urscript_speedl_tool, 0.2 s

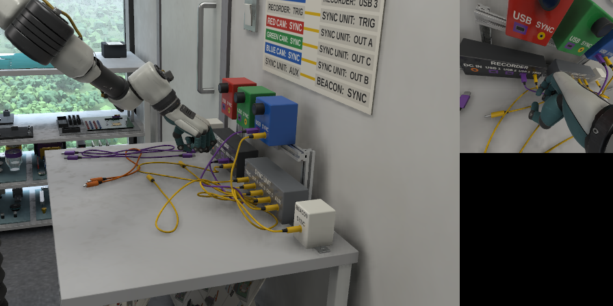R -74 432 1294, 2 98 18, 99 1 -16, 6, tips 18 32 107, 18 63 108, 6 43 74, -10 40 66, -21 39 59. Base. Camera 494, 1 31 95, 100 -3 0

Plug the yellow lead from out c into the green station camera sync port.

speedl(in_tool([0.078, -0.065, 0.058, 0.22, -0.11, -1.07]), a=5)
rq_move(239)
set_thumb([0.000, 0.000, 0.000])
set_index([0.000, 0.000, 0.000])
set_middle([0.000, 0.000, 0.000])
set_ring([0.000, 0.000, 0.000])
set_little([0.000, 0.000, 0.000])
set_base([0.000, 0.000, 0.00])
